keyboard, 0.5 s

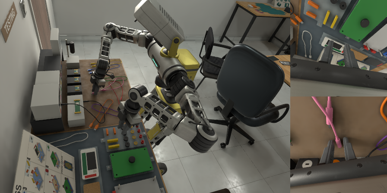R -192 886 923, -22 97 -14, 54 0 -84, 24. L 8 717 525, -22 97 -14, 54 0 -84, 26. Base. Camera 902, 11 69 72, 99 -15 0

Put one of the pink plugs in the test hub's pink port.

R> x24
